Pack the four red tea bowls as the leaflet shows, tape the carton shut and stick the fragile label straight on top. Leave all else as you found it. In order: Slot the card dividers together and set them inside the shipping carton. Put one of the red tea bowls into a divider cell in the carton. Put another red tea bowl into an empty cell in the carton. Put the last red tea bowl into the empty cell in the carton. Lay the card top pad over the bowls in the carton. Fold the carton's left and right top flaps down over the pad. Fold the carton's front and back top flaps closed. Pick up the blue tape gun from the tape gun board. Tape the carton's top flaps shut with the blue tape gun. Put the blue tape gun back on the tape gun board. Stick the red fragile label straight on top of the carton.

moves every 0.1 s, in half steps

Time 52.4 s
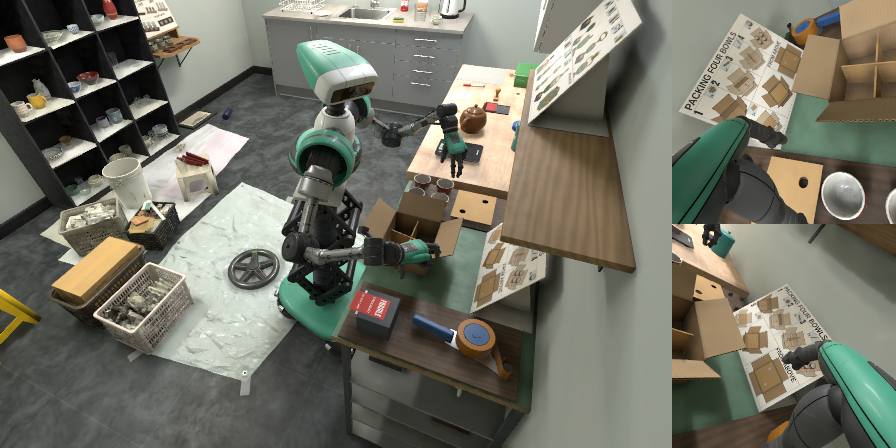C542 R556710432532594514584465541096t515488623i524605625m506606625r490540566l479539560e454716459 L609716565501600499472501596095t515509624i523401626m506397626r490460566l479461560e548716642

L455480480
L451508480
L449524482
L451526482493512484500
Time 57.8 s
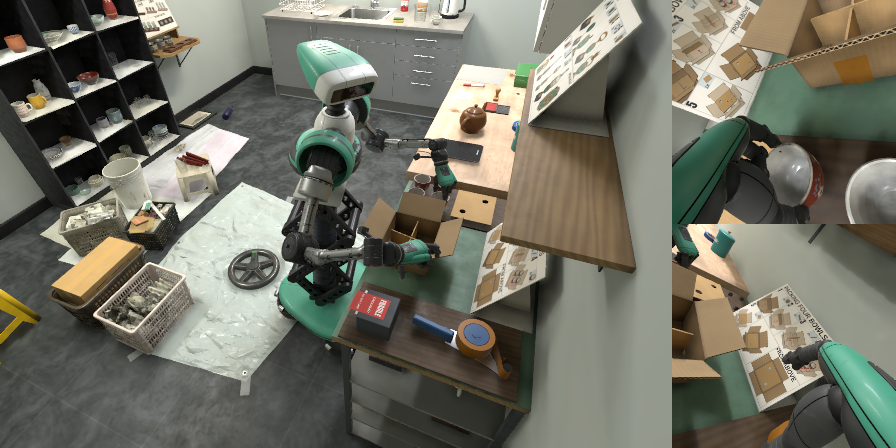C542 R556710432532594514584465541096t515488623i524605625m506606625r490540566l479539560e454716459 L605752566500600500472500596043t516491625i515410626m506456565r490459557l479460552e532728648

L469370475493512484500r499499499l500499499
L465358477
L463352477
L459354477r500498499l500499499e576458437
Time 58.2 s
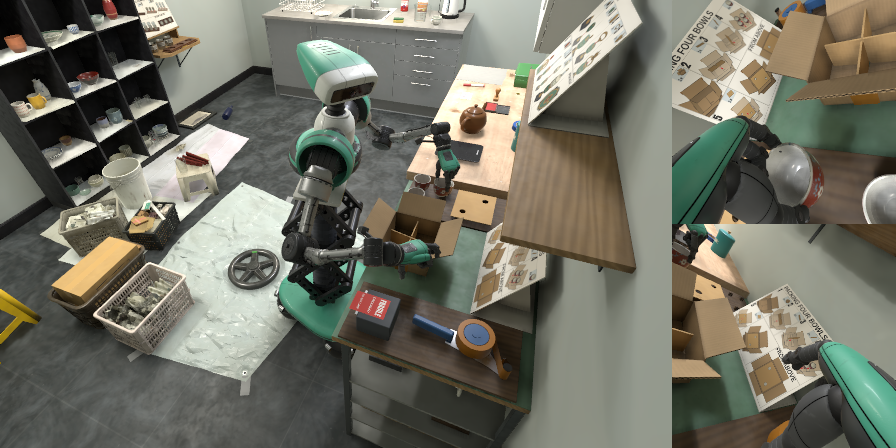C542 R556710432532594514584465541096t515488623i524605625m506606625r490540566l479539560e454716459 L606733566500600500472500596044t516491625i515410626m506455563r490459557l478459551e539723647

L455364470
L449378462495514482500
L444396448
L436412434495512484500
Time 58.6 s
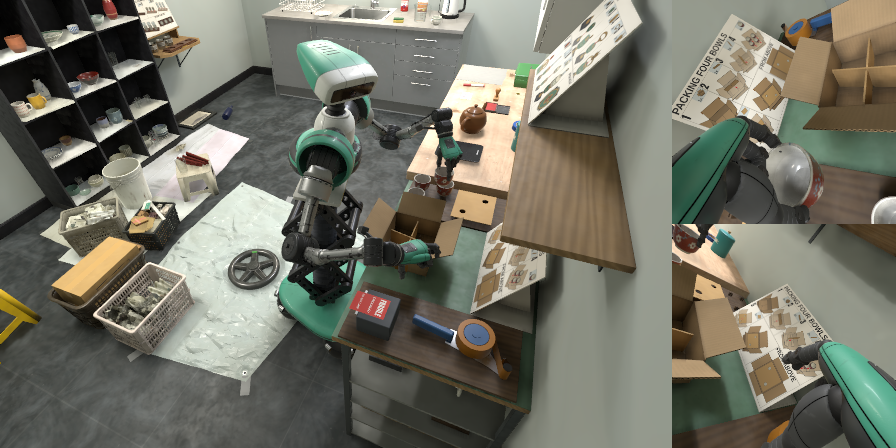C542 R556710432532594514584465541096t515488623i524605625m506606625r490540566l479539560e454716459 L603718560500600501472500596044t516491625i515410626m506455563r490457556l478458551e546719641

L429432419
L423448409493512484500
L420458401
L420462401492510488500
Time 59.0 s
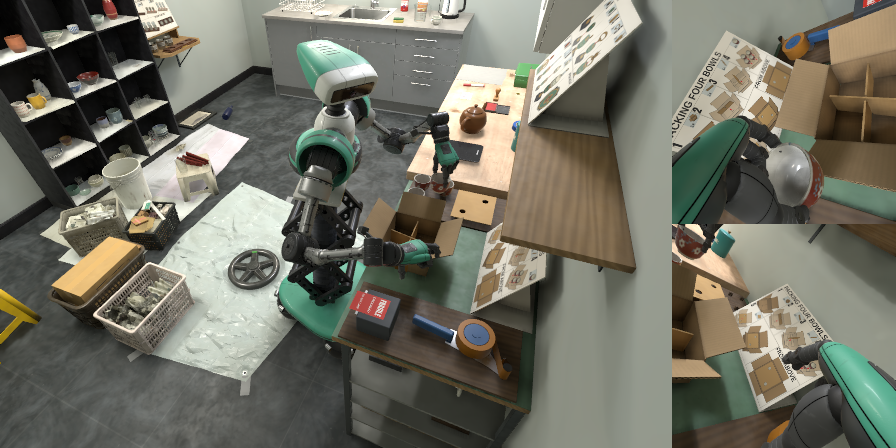C542 R556710432532594514584465541096t515488623i524605625m506606625r490540566l479539560e454716459 L595715543500600501473499596044t516491625i515410626m506455563r490457556l478458551e550717630

L418464401e534460433
L418468401492512490500e544442452
L419470403e544434454
Re552460456 L421470405492510492500e530450437
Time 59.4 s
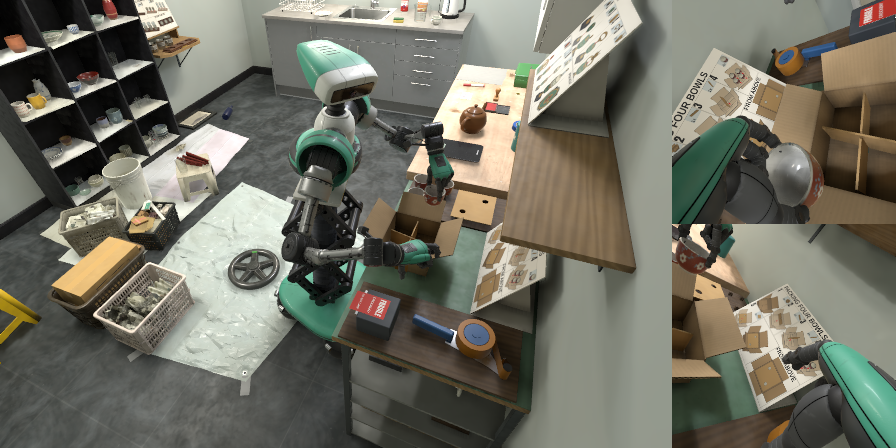C542 R556710432532594514584465541096t515488623i524605625m506606625r490540566l479539560e454716459 L586715524500600501473499596044t516491625i515410626m506455563r490457556l478458551e556710621

L421470405
L419474405
L421472405492510494500
L421476407e501458422
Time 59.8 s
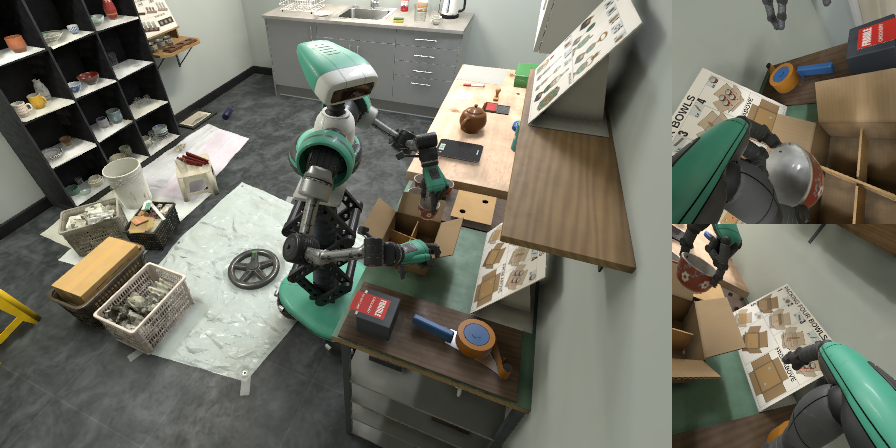C542 R556710432532594514584465541096t515488623i524605625m506606625r490540566l479539560e455717459 L577715505500600501473499596044t516491625i515410626m506455563r490457556l478458551e557706606

L421482411494510496500e510438436
L425492419e514432448
L434514438494508498500e509448464
L443536458494508500500e505468480
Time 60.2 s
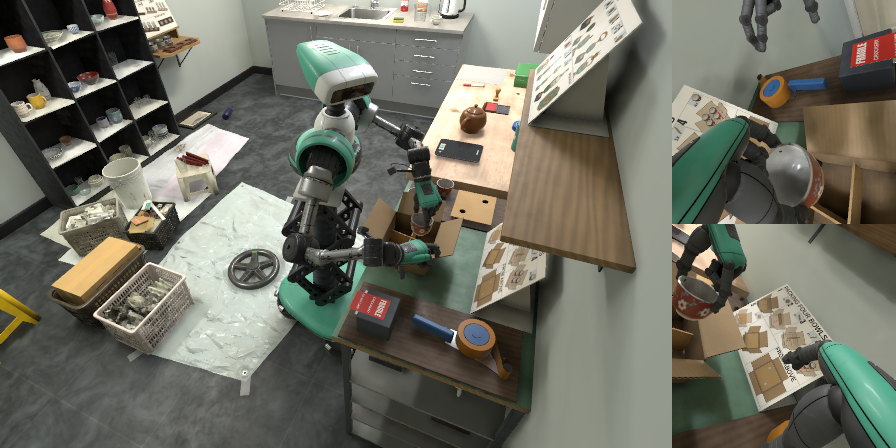C542 R556710432532594514584465541096t515488623i524605625m506606625r490540566l479539560e455717459 L569720490500600501473499596044t516491625i515410626m506455563r490457556l478458551e559695596

L451560478496506502500e504480496
L456568492496506504500e504488500
L460538499e502494500
L456502500
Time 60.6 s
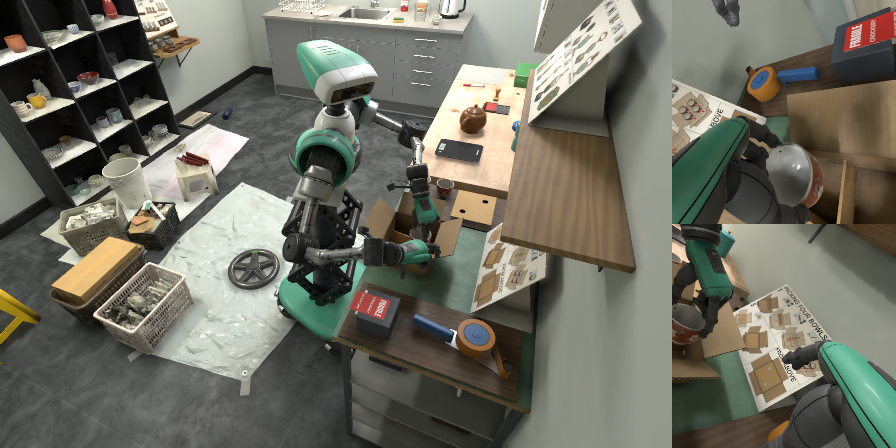C542 R556710432532594514584465541096t515488623i524605625m506606625r490540566l479539560e455717460 L570733489500600501473499596044t516491625i515410626m506455563r490457556l478458551e560691598

hold
L448484496496506504500
L448484496
hold
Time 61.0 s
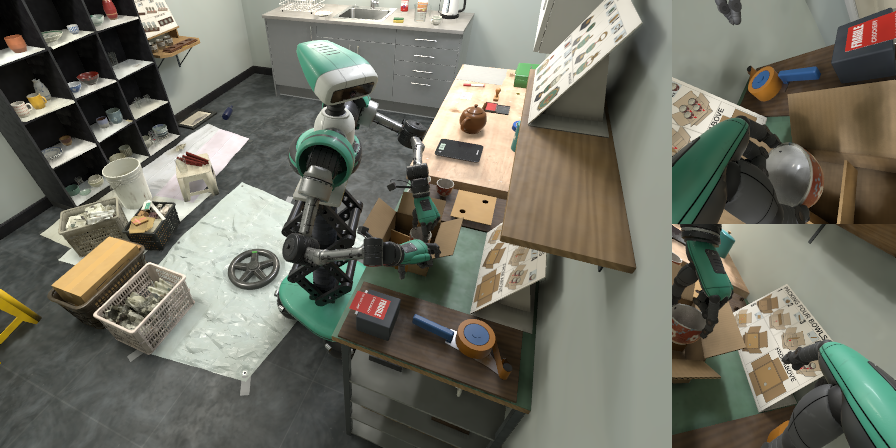C542 R556710432532594514584465541096t515488623i524605625m506606625r490540566l479539560e455717459 L570733489499600501473499596044t516491625i515410626m506455563r490457556l478458551e561691599

hold
hold
hold
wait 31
L448502496e495500484
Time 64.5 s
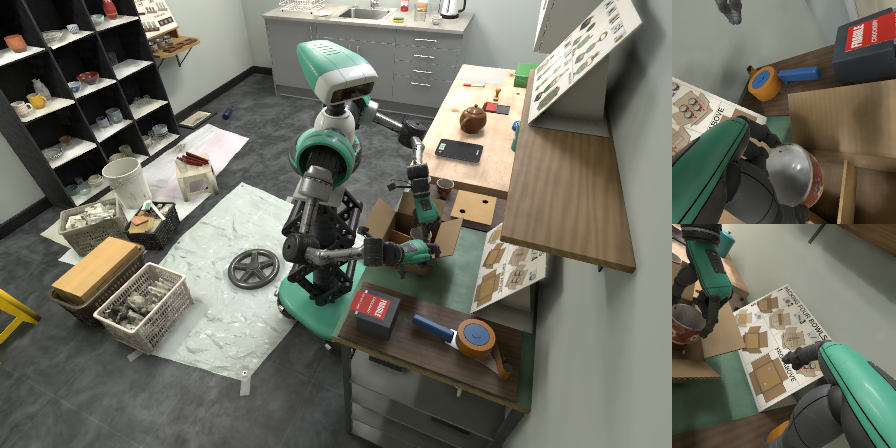C542 R556710432532594514584465541096t515488623i524605625m506606625r490540566l479539560e455717459 L570734489499600500473499596044t516491625i515410626m506455563r490457556l478458551e561691599

L448522496498504502500e495498486
L450530494496502504500e493508486
L450528494
L450528498
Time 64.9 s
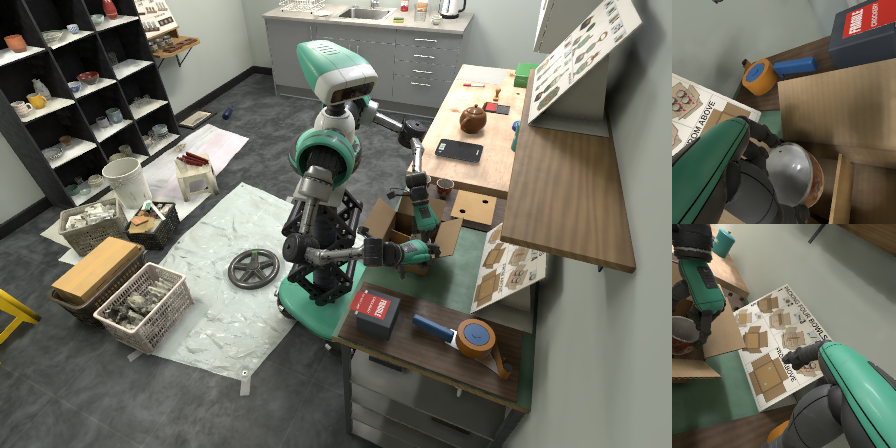C542 R556710432532594514584465541096t515488623i524605625m506606625r490540566l479539560e455717459 L570743489500600500472500596044t516491625i515410626m506455563r490457556l478458551e561692599

L450522500
L452510502
L454498506
L454490510
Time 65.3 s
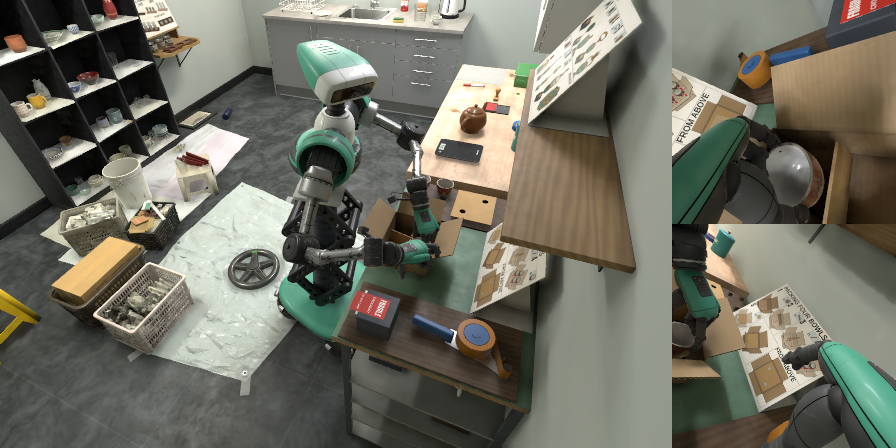C542 R556710432532594514584465541096t515488623i524605625m506606625r490540566l479539560e455717459 L572748491500600500472500596044t516491625i515410626m506455563r490457556l478458551e560695601

L452486508
L448484502
hold
hold
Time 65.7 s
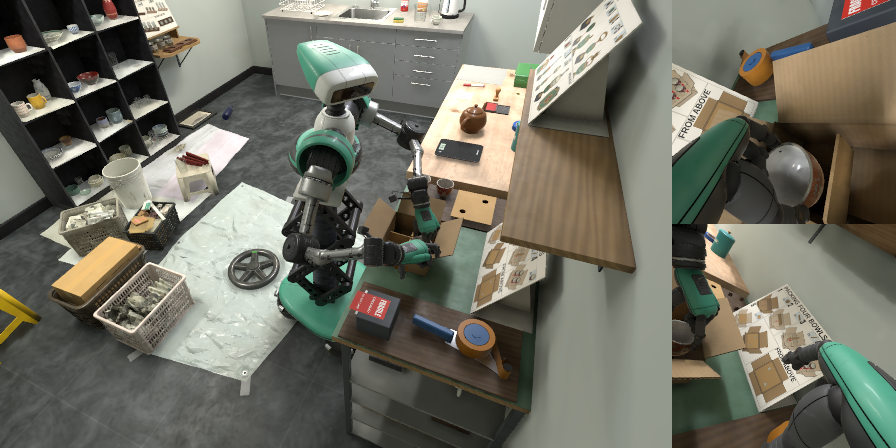C542 R556710432532594514584465541096t515488623i524605625m506606625r490540566l479539560e455717459 L573748492500600500472500596044t516491625i515410626m506455563r490457556l478458551e561695603

hold
hold
hold
hold
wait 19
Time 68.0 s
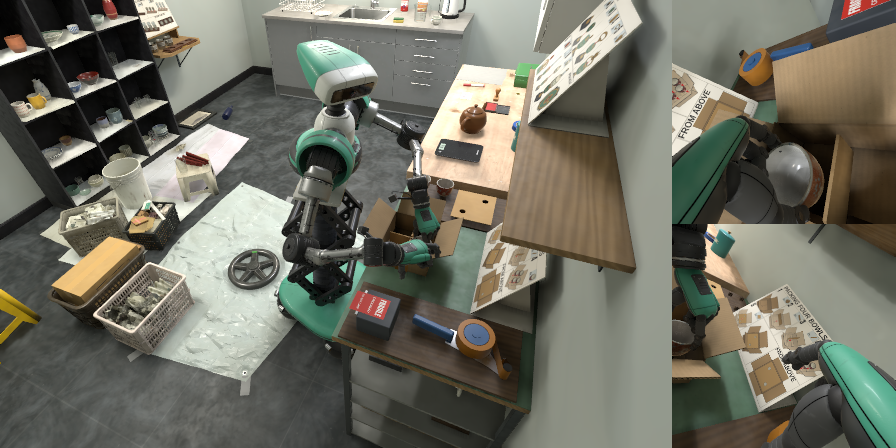C542 R556710432532594514584465541096t515488623i524605625m506606625r490540566l479539560e455717459 L573748492500600500472500596044t516491625i515410626m506455563r490457556l478458551e561695603

L436488486
L429494479
L431510481
L440524490
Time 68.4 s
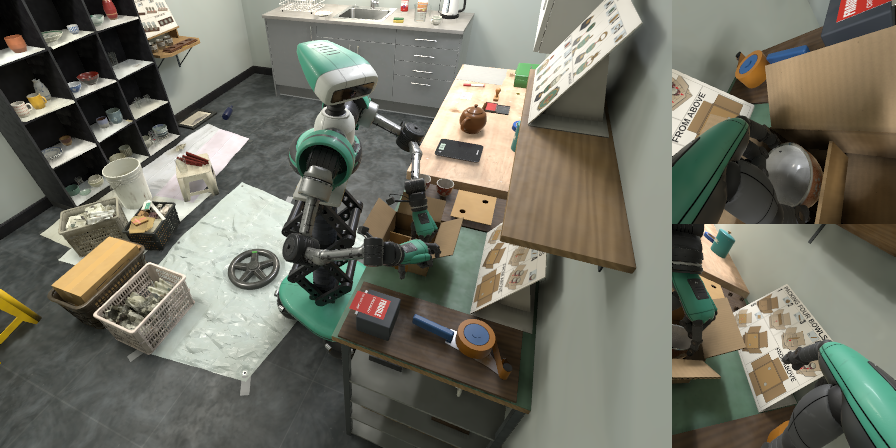C542 R556710432532594514584465541096t515488623i524605625m506606625r490540566l479539560e455717459 L570751490500600500472500596044t516491625i515410626m506455563r490457556l478458551e559697601

L448522494496504506500
L452510494t500491500i500510501
L450498494t500497500i500503500
Lt500501500i500499500
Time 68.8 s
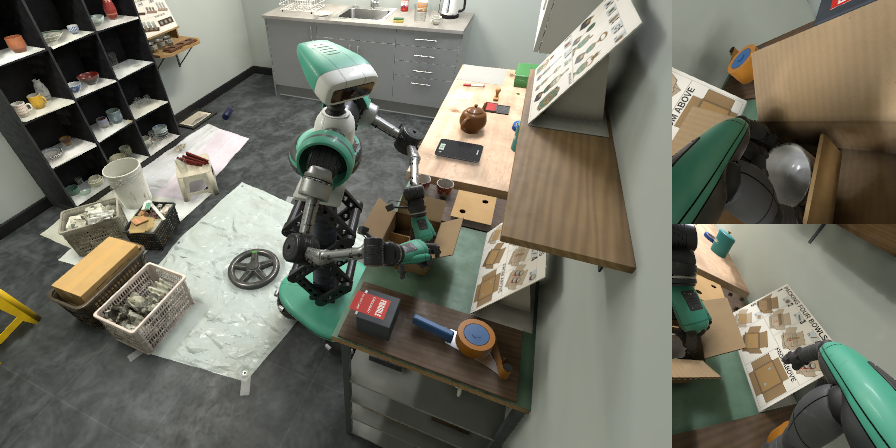C542 R556710432532594514584465541096t515488623i524605625m506606625r490540566l479539560e455717459 L570756490500600500472500596045t516492625i515409626m506455563r490457556l478458551e558700601

Lt500501500i500499500
Lt500502500i500499500
Lt500502500i500498500
L446484494t500504500i500496500
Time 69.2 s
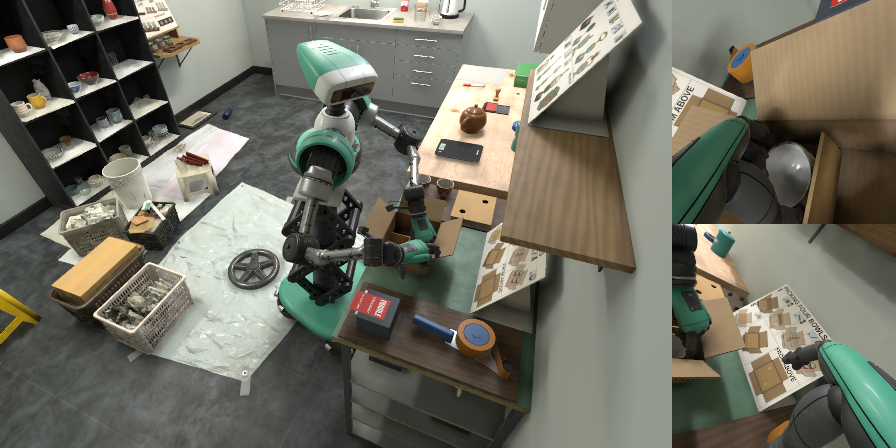C542 R556710432532594514584465541096t515488623i524605625m506606625r490540566l479539560e455717459 L570757490500600500472500596048t516494625i515407626m506455563r490457556l478458551e558700601

Lt500505500m500500502r500501501l500501501
Lt500506500i500499500m500501506r500501502l501503503
Li500501500m500500506r500502506l500501504
Lt499503500m500500506r500501504l501502504
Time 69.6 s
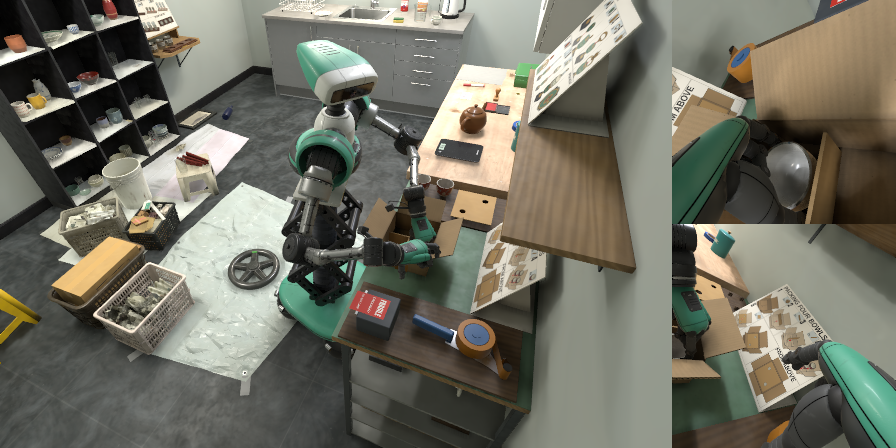C542 R556710432532594514584465541096t515488623i524605625m506606625r490540566l479539560e455717459 L570757490500600500472500596055t516500625i515404626m506456568r490459559l478460553e558700601

Lm500500505l501501505
Lm500501504r500500502
Ll500500503
Lm500500501r500500502
Lm500500501r500500502
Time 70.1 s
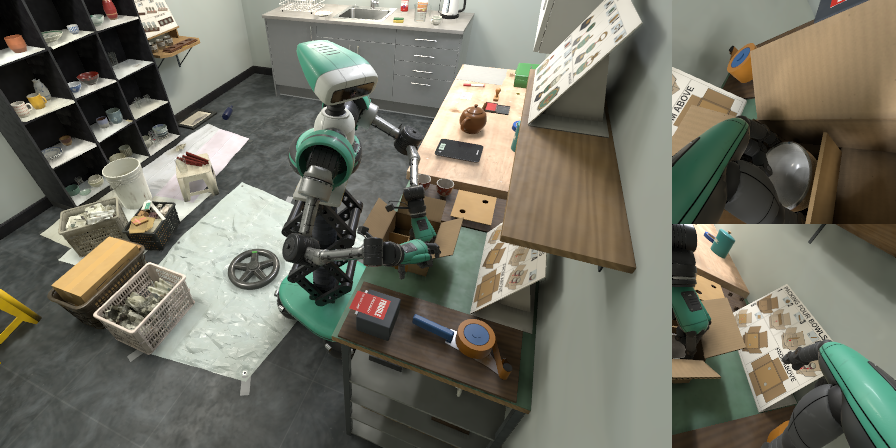C542 R556710432532594514584465541096t515488623i524605625m506606625r490540566l479539560e455717459 L570757490500600500472500596056t515502625i515405626m506457574r490459563l478461559e558700601

L446468494r500500502
L446442496r500500502
L446418496e507466480
L444404496498506506500r500501501
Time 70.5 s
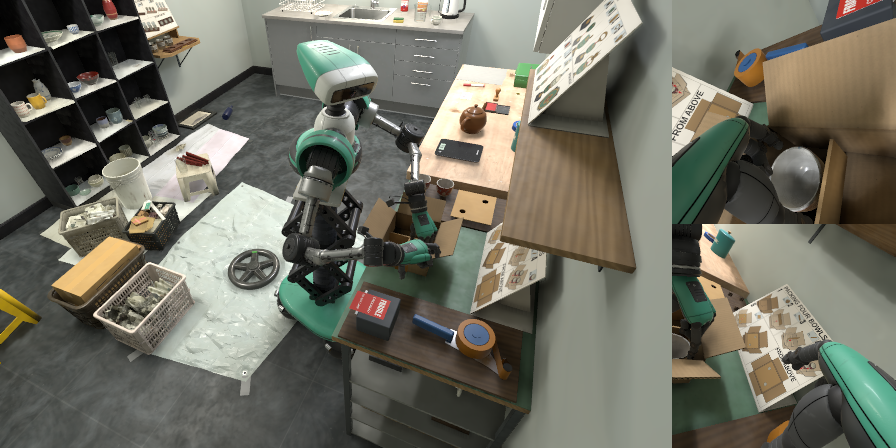C542 R556710432532594514584465541096t515488623i524605625m506606625r490540566l479539560e455717459 L570749490500600500471500596056t515502625i515405626m506457574r490459565l478461559e560696601

L444398496e511452480
L444398500e511452484
L445406514498506504500t500501500i500499500
L449426534
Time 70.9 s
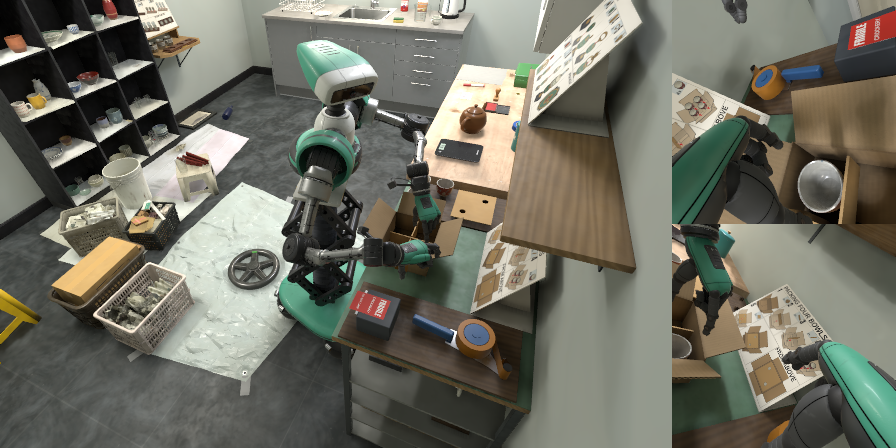C542 R556710432532594514584465541096t515488623i524605625m506606625r490540566l479539560e455717459 L571731491501600500472501596056t515502625i515404626m506457574r490460566l478461559e563685602

L454450556500506504500t500501500i500499500
L457470577
L459484589t500502500i500499500
L459492595
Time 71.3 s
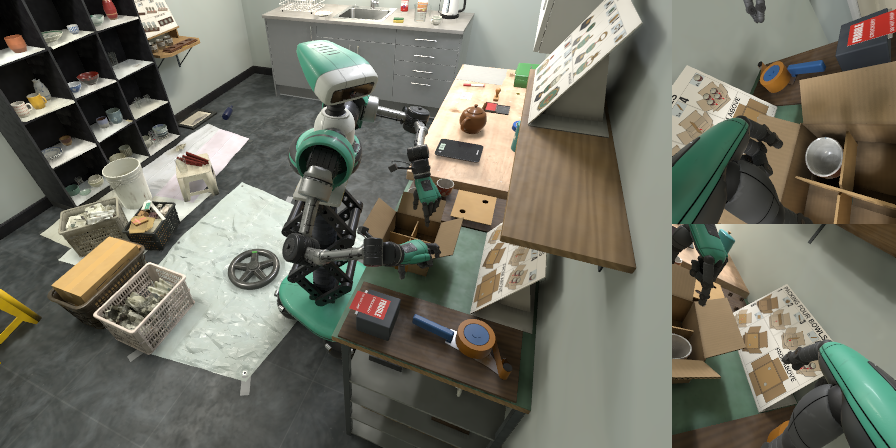C542 R556710432532594514584465541096t515488623i524605625m506606625r490540566l479539560e455717459 L573724507500600500472501596059t515503625i515403626m506457574r490460566l478461559e566684617

L457494596500508502500i500498500e497512582
L457496596e491508582
L457496596t500502500i500498500e485510580
L455496596500510502500e479510577
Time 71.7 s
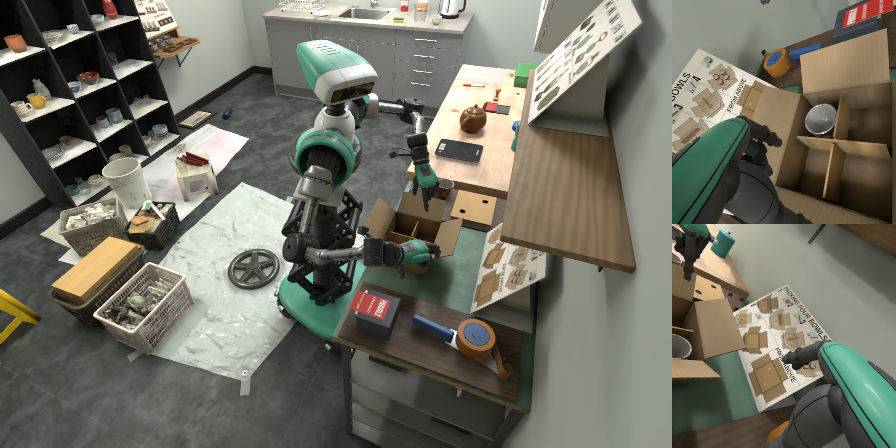C542 R556710432532594514584465541096t515488623i524605625m506606625r490540566l479539560e455717459 L576724528500600499471501596062t514505625i515400626m506457574r490460566l478461559e564684638

L455496594i500499500
L455496594500512500500
L455498592502514500500t500501500i500499500
L455496590
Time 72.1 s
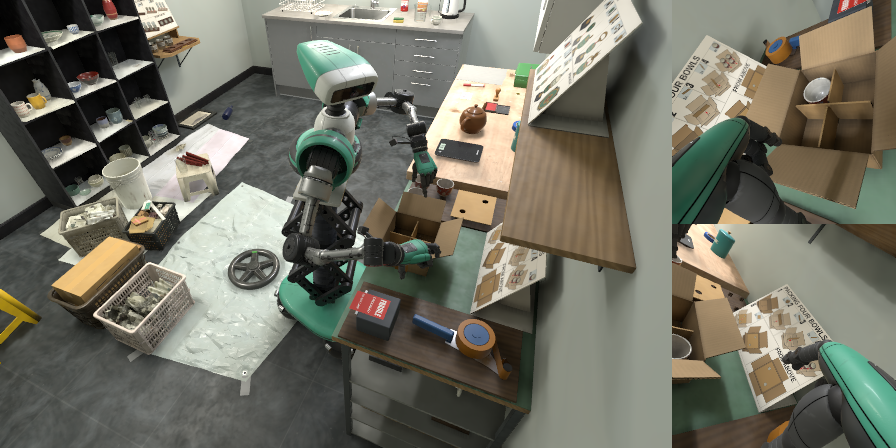C542 R556710432532594514584465541096t515488623i524605625m506606625r490540566l479539560e455717459 L578724549501600499472501596064t514507624i515399625m506457574r490460566l478461559e556683660

L453496588500514500500t500502499i500498499
L453498586e462494547
L453506576t501502500i500497499
L452518560
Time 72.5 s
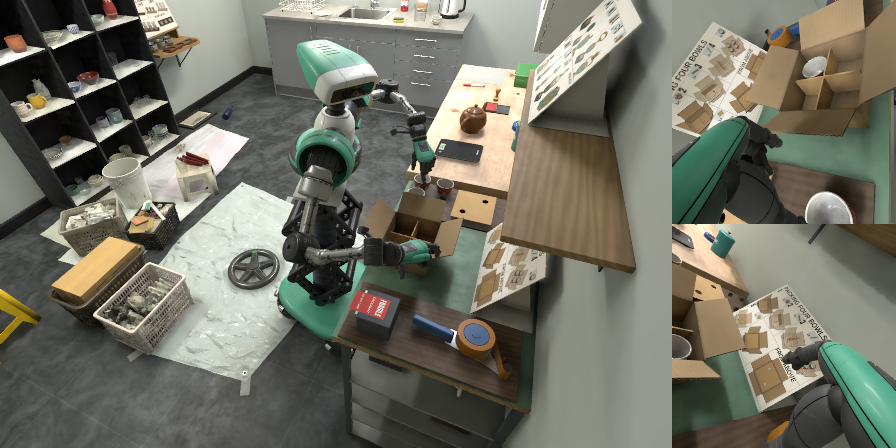C542 R556710432532594514584465541096t515488623i524605625m506606625r490540566l479539560e455717459 L581725569500600499471501596065t515509624i515401626m506457574r490460566l478461559e541679678

L451542534
L450566506498514498500
L450562490
L451530484498512500500
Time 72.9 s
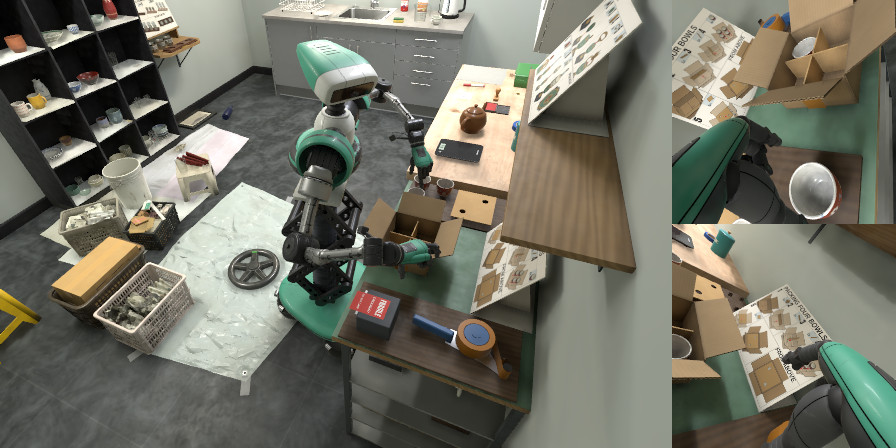C542 R556710432532594514584465541096t515488623i524605625m506606625r490540566l479539560e455717460 L581738577500600499472501596066t515510624i515400625m506457574r490460566l478461559e534681683

hold
hold
hold
hold
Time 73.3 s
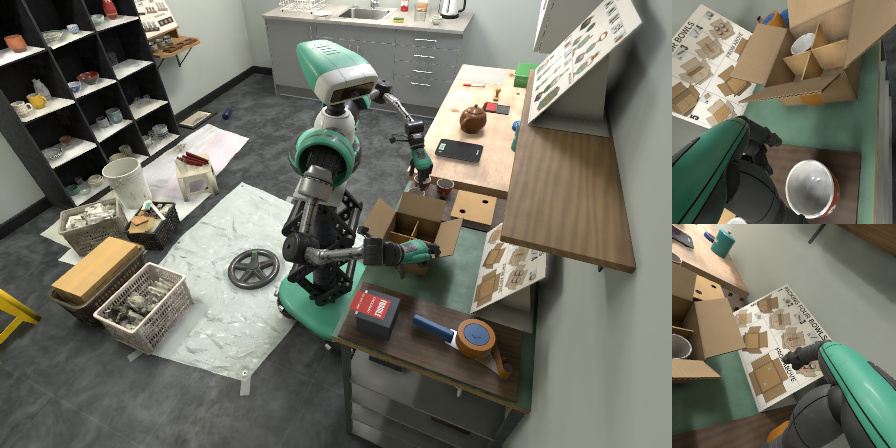C542 R556710432532594514584465541096t515488623i524605625m506606625r490540566l479539560e455717460 L581739577500600500472500596066t515510624i515400625m506457574r490460566l478461559e534682682

L455520480
L457546480498510498500t500497501i500499500
L457550482t500498501
L457538482t500497500i500501500
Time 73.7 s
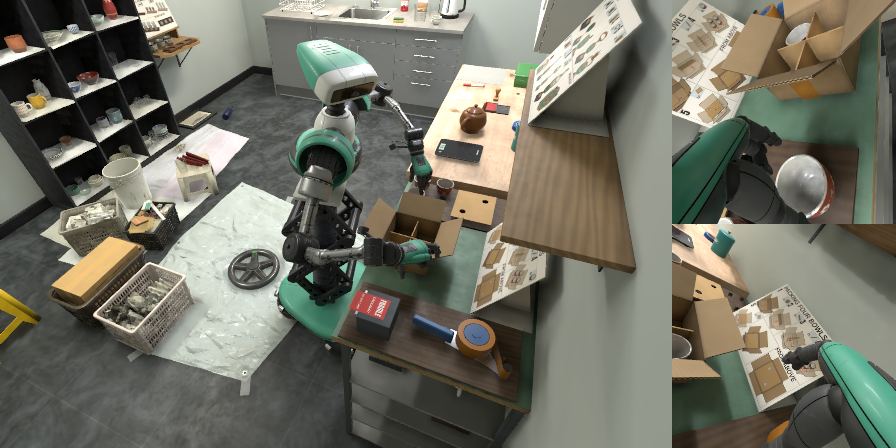C542 R556710432532594514584465541096t515488623i524605625m506606625r490540566l479539560e455717460 L582748576500600500472500596065t515508624i515399625m506457574r490460566l478461559e535685681

L459532483t500497501i500503501
L459526483t500491502i500508502m500500498r500499498l501500499
L459512483t499500500i500501500m500499500r500499500l500500501
L459496483496508500500t500502499i500498499m500500501r500500501l500500501
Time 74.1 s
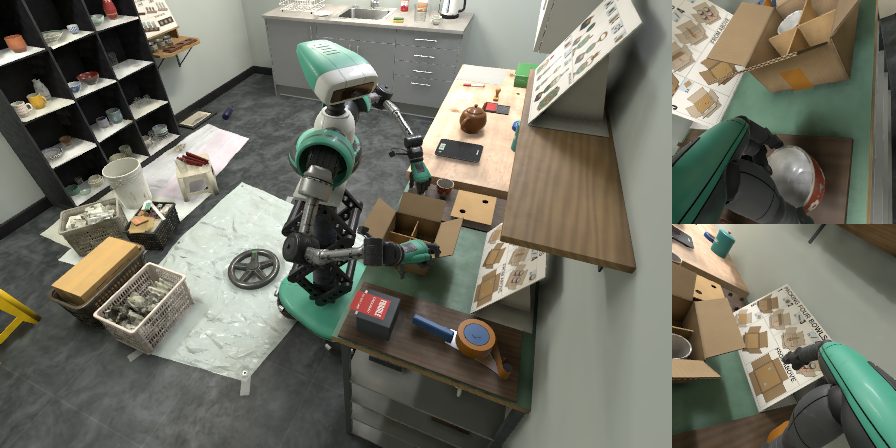C542 R556710432532594514584465541096t515488623i524605625m506606625r490540566l479539560e455717460 L582756576500600500473500596056t515502626i515405627m506456573r490459565l479461559e535688680

Lm500500501
Lt500500499i500500499
L457490480t500494500i500507500
Lt500488500i500512500
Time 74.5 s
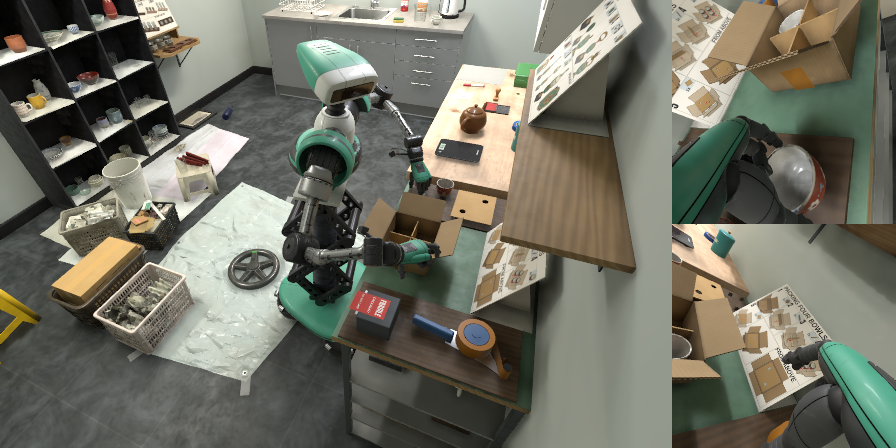C542 R556710432532594514584465541096t515488623i524605625m506606625r490540566l479539560e455717460 L582756577500600500472500596057t515503624i515405625m506456574r490460566l478461560e535688680

Lt500488500i500511500
Lt500498500i500503500
Lt500494501i501507501m500500498r500500498l501500498
Lt500488500i501512500m500500497r500500497
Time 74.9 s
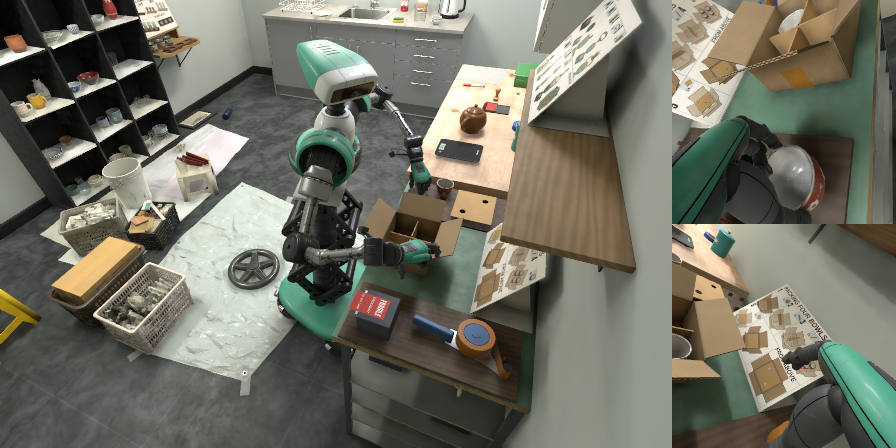C542 R556710432532594514584465541096t515488623i524605625m506606625r490540566l479539560e455717460 L582756577500600500472500596048t515497625i515411626m506456574r490460566l479461559e535688680

Lt500486500i501513500m500500497r500500497l501500497
Lt500485500i500514500m500500497r500500497
Li500515500m500500497r500500497l501500497
Lm500500497r500500497
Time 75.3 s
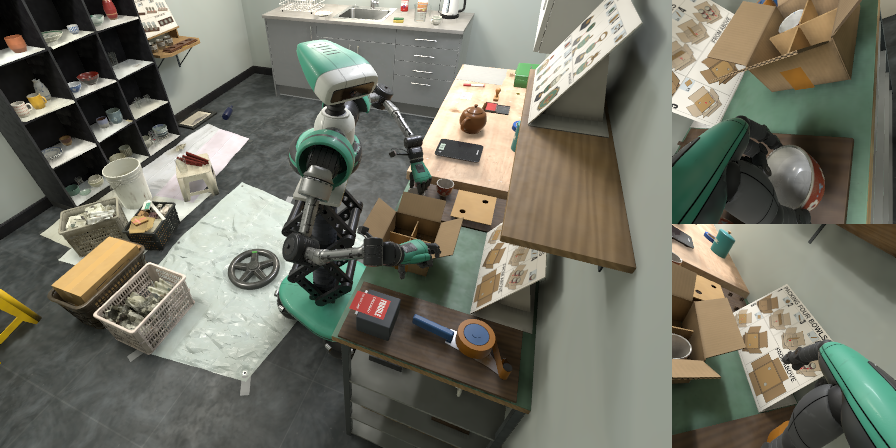C542 R556710432532594514584465541096t515488623i524605625m506606625r490540566l479539560e455717460 L582756576500600500472500596046t515495625i515412626m506456570r490460562l479461556e535688680

Lm500500497r500500497l500500498
Lm500500497r500500497l500500498
L457488482
L457470482m500500497r500499498l500499498
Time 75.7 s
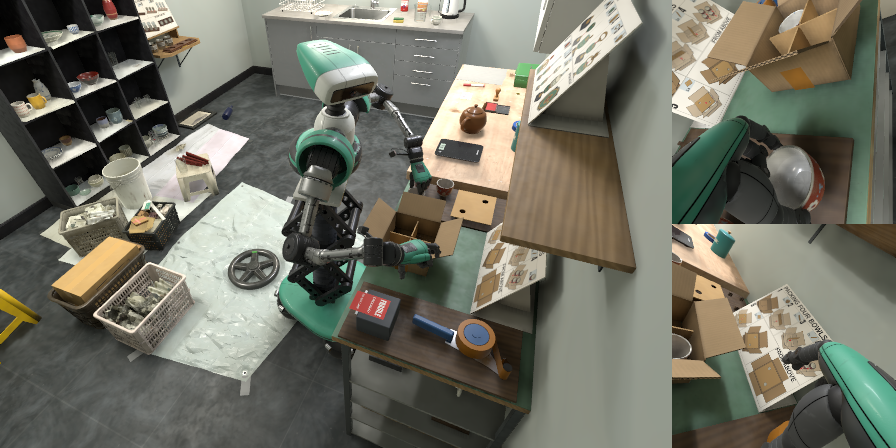C542 R556710432532594514584465541096t515488623i524605625m506606625r490540566l479539560e455717460 L582756577500600500472500596046t515495625i515413626m506456566r491460558l479461553e535688680

L455446480
L453420480498512500500e549494466
L449402482m500499499r499499499l500499499
L447394482498514498500
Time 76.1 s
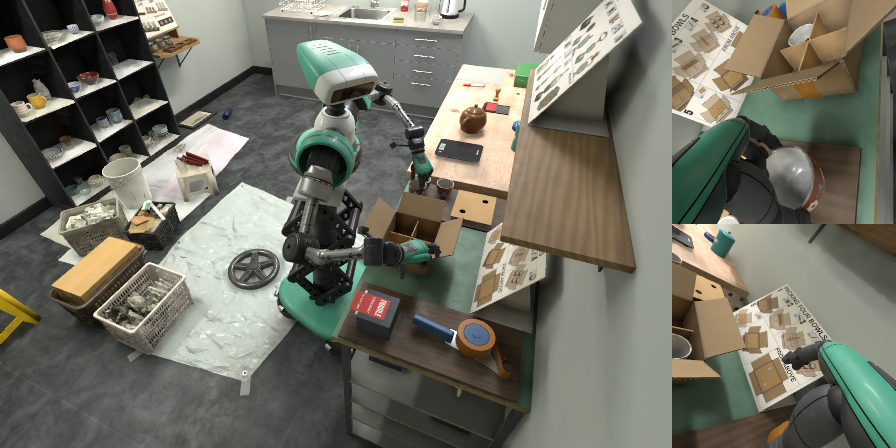C542 R556710432532594514584465541096t515488623i524605625m506606625r490540566l479539560e455717460 L582742577500600500471500596046t515495625i515413626m506456564r490459557l479460552e535682682

L443394482
L441400476500516498500r500498499l500499500
L441412468
L442430452
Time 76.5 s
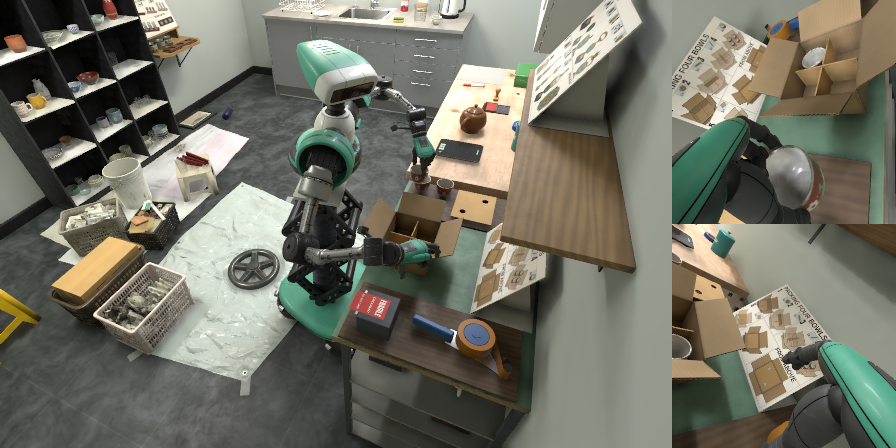C542 R556710432532594514584465541096t515488623i524605625m506606625r490540566l479539560e455717459 L582723575501600500472500596046t515495625i515413626m506455563r490457556l478458551e537678682

L442446438
L441466420e600512402
L441482406
L442492398
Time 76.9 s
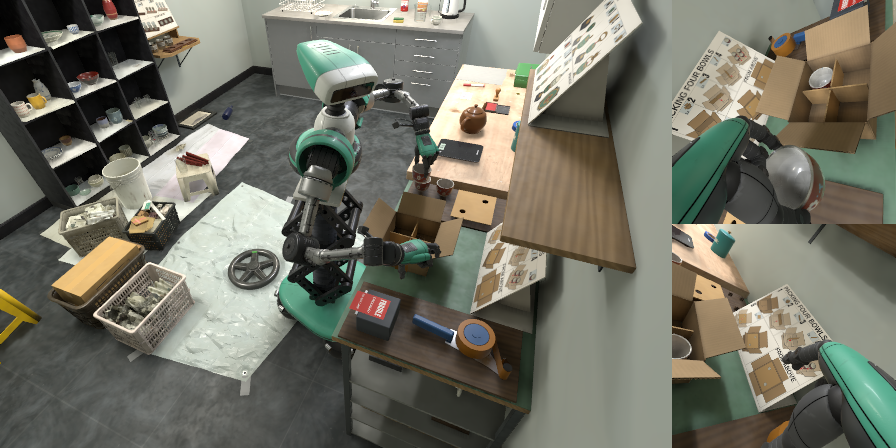C542 R556710432532594514584465541096t515488623i524605625m506606625r490540566l479539560e455717459 L582715561500600500472500596046t515495625i515413626m506455563r490457556l478458551e549677670

L444496394500512498500
L446496394500510498500
L444494396
L446494398498510498500
